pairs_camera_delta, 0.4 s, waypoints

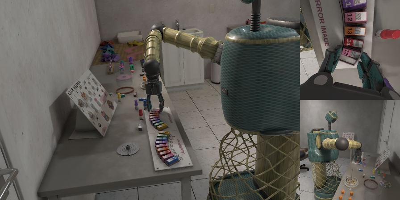R 31 41 1509, 9 92 38, -96 -2 28, 56. Base. Camera 1449, -9 -92 -38

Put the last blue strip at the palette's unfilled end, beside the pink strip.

position x=-5 y=-28 z=-7 grip=+5 | base forward=+0 left=+0 turn_left=+0.0
